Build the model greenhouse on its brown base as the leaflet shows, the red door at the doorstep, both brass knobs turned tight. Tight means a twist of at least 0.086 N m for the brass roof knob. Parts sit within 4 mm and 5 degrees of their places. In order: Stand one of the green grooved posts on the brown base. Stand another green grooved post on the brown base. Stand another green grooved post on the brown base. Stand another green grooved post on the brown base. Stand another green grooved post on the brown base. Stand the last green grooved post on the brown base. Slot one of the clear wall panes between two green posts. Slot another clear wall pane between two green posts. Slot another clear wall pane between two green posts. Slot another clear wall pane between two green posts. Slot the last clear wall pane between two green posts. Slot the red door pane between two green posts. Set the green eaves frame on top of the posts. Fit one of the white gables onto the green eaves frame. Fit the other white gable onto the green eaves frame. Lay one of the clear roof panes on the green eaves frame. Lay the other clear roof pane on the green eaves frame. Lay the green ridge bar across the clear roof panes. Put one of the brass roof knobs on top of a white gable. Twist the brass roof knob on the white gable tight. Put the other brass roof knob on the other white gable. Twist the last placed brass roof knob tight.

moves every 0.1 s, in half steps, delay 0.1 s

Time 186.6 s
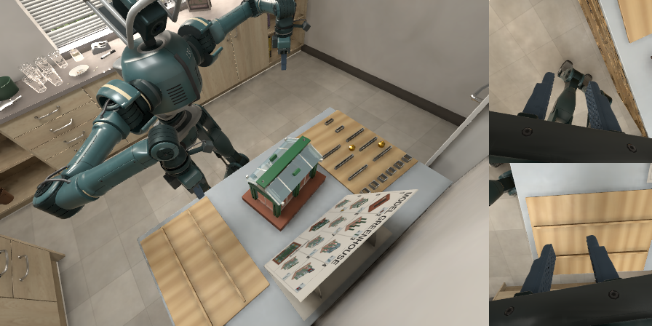C554 R443640327500600499572499431040e373606312 L520641473500600500491500400040e495603542

hold
B500501497
B501505489
B502511477
B503517464
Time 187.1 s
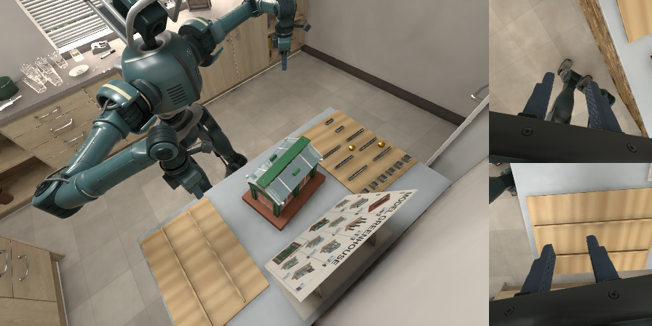C554 R441640327500600499571499429040e370606314 L521641472500600501489501401040e499603540

B503522451
B504526441
B505530433
B506533428
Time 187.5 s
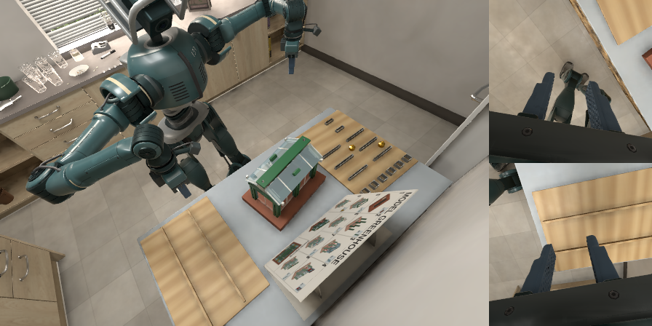C554 R430640330500600499559499419040e356606329 L530641461500600500475501403040e520603531

B507535422
B508536420
B508536420
B507535422
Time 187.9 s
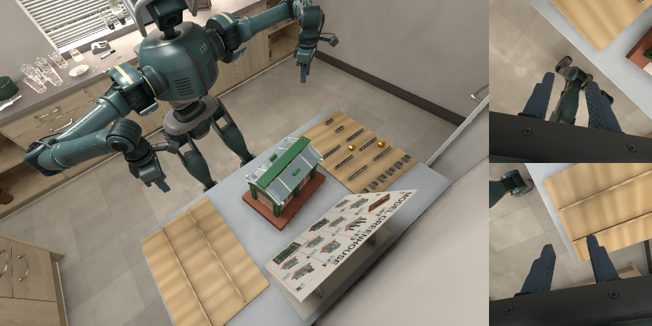C554 R413640338500600499540499408040e341606353 L540641443500600500454501411040e547603513

B506533426
B505530433
B505526441
B504522450
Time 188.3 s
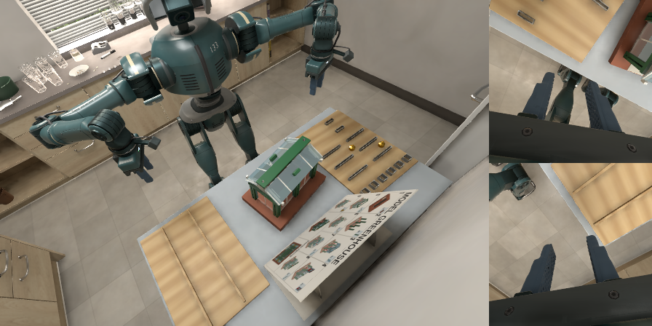C554 R400640348500600499520499402040e332606377 L546641424500600500436501423040e566603492

B503517462
B502512473
B501506486
hold
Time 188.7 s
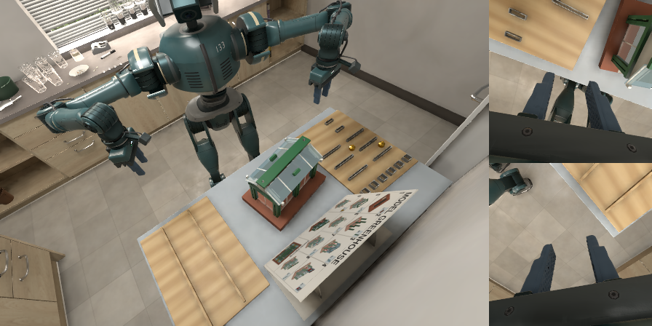C554 R394640353499600499510499401040e330606386 L547641415500600500429501430040e572603483

hold
hold
hold
L502502500500498500497
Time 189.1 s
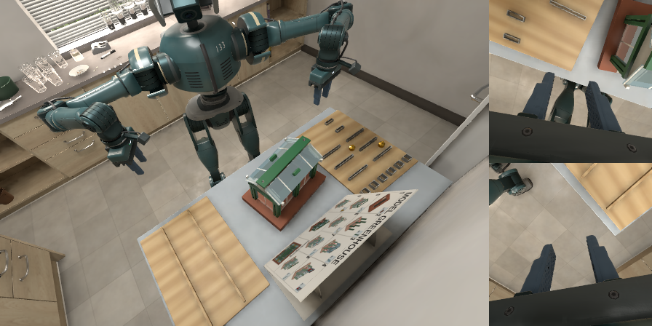C554 R394640353499600499509499400040e330606387 L547641414501600500429501430040e573603482

L506508499500490500500
L514518499500476500500
L526532498500458500500
L534544497500444500500
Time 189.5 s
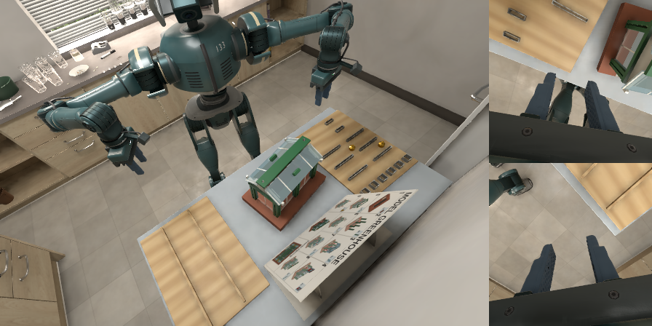C554 R394640353499600499509499400040e330606387 L548643414501600500434501424037e573604483

L540552496500434500500
L542554494500430500500
L544556494500428500500
L544556496500428500500
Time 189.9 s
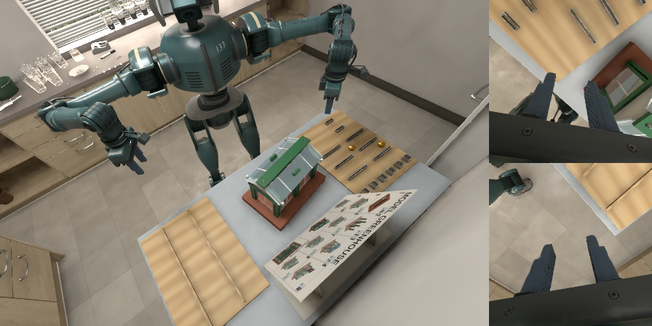C554 R394640353499600499509499400040e330606387 L556653413500600500474500403037e573607486

L546558496500426500500
L544556496500426498500
L544556496500428498500
L544554496500428500500e502504498
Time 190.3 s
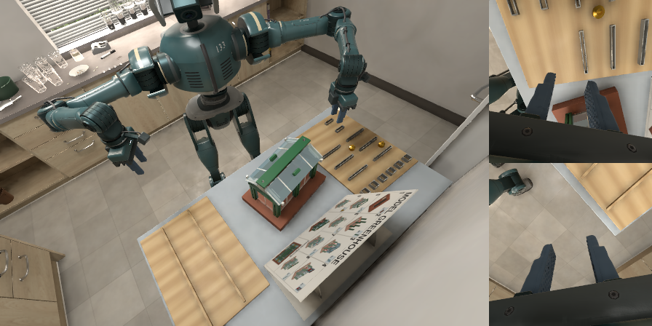C554 R394640353499600499509499400040e330606387 L567666412500600501533501406037e573610487

L544554494500428500500e503504494
L544554494500428498500e501506490
L544556494500428498500e501508490
L544556496498426500500
